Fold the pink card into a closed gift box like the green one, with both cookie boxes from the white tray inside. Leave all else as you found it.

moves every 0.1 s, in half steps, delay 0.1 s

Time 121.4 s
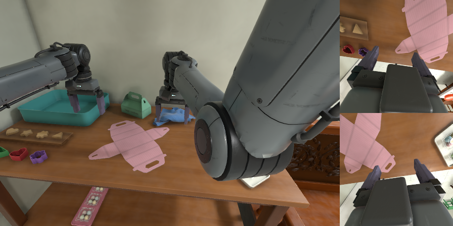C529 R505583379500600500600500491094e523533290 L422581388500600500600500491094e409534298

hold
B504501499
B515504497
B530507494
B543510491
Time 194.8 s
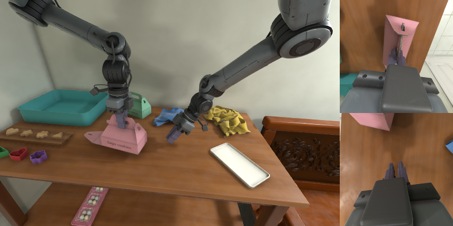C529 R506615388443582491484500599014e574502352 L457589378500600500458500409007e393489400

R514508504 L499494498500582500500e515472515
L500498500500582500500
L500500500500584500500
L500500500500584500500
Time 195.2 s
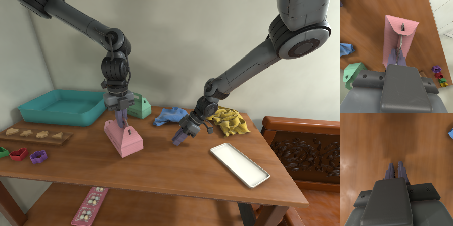C529 R509617388443582491484500599014e574502352 L457588377500600500412500452007e397484402

L500500500500582500500
L500498500500582500500e518474511
L500500500500582500500
L500500500500582500500
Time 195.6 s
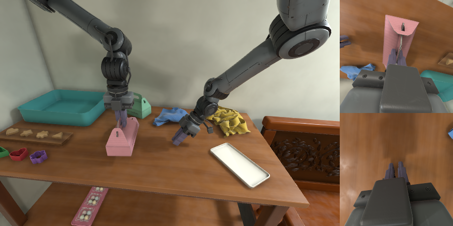C529 R509617389443582491484500599014e574502352 L457588377500600500401500513007e401479404

L501500502500584500500e524470510
L500500504500584500500
L499498507500582500500e505486504
L498498508500580500500e497494502
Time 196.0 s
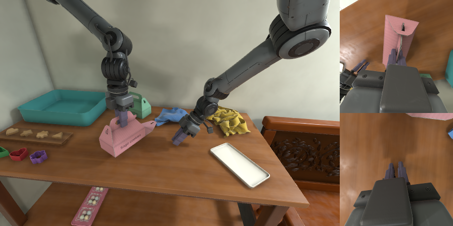C529 R509617389443582491484500599014e574502352 L457588378500600500429500570007e404474406

L498500508500580500500e490504499
R490502499 L499500507500568500500
R473504497 L498500505500548500500
R459500493 L497510504500528500500
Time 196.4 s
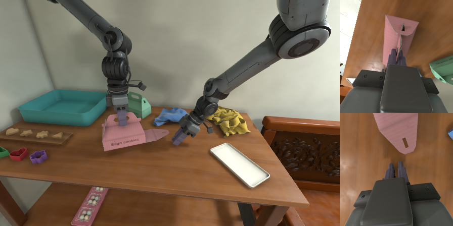C529 R508617388443582491484500599014e573503352 L457588379500600500475500597007e404473406

R457490492 L498526501500512500500e494524494
R461476492 L502538499e488546486
R459460493499500503500 L504544500e489546485
R455452493499500510500 L500540500e496534489
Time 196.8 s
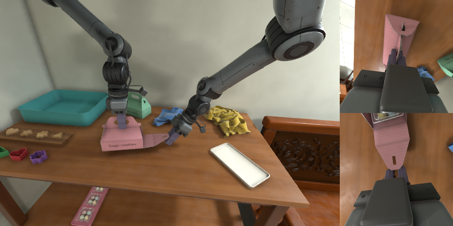C529 R498613387443582491484500599014e573502352 L457594380500600500484500599007e403480404

R445450492498500517500e508492502 L500526500
R440456490497500520500 L500512500
R442468491496500518500 L499504503
R447480491496500514500
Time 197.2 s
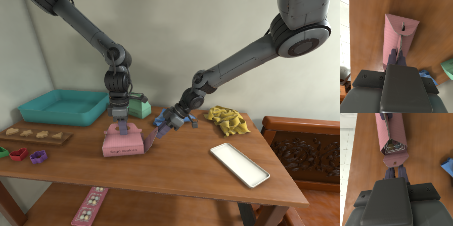C529 R486603385434574490484500599014e573502352 L457599380500600500484500599007e403483403

R452490492 L499500498
R460496495499500503500
R472500495
R480500497
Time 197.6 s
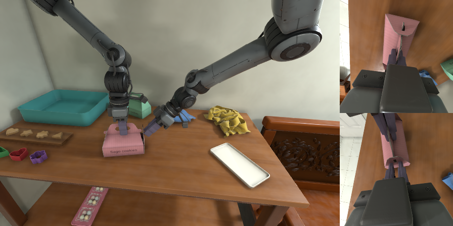C529 R477601384430571489484500599014e571504353 L456600380500600500484500599007e403483403

R483500498
R487500498
hold
hold
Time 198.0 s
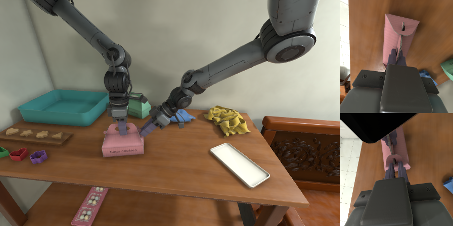C529 R474601383430571489485500599014e569505353 L456600380500600500484500599007e403483403

hold
R517494502502498499500 L503500501500500500522
R540486505502498495500
R573472512501500486500
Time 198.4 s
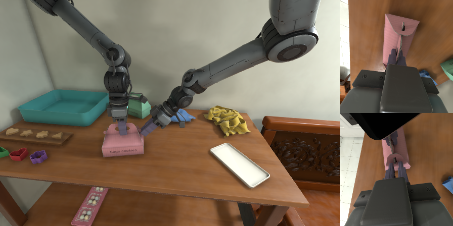C529 R478600384432572489484500599014e572503353 L456600380500600500484500599014e403483403

R590454514503500477500 L500498500500500500519
R594438516506500469500 L500488500
R586432514506500465500e547428506 L500476500500500500508
R566442511503500469500 L501454502
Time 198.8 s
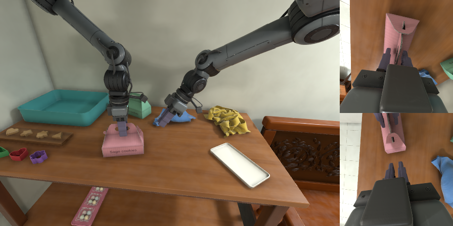C529 R498587387449586492484500599014e584490352 L456597380500600500484500599041e402481403

R545460507503500477500 L501432502500500500511
R523480503502500487500 L498410501
R507494501 L499398498498500501505
L500412500
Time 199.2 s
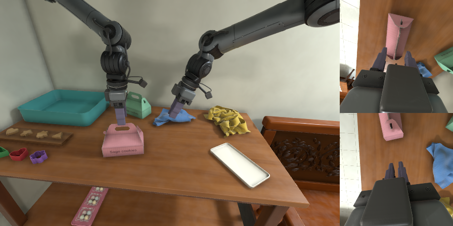C529 R504581388459591494484500599014e586484353 L457581380500600500484500599057e400474406

L500438500
L499470498
hold
L500500500
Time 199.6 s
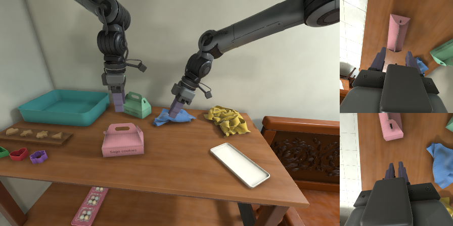C529 R504581388459591493484500599014e586484353 L456570380500600500484500599057e398465408

hold
R500500500500500500540
R500500500500500500540
R500500500500500500540
R500500500500500500540
R500500500500500500536
hold
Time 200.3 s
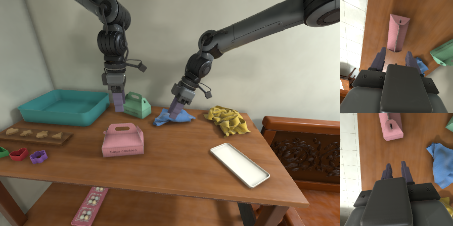C529 R504581388459591493484500599042e586484353 L456570380500600500484500599057e398465408

hold
hold
hold
hold
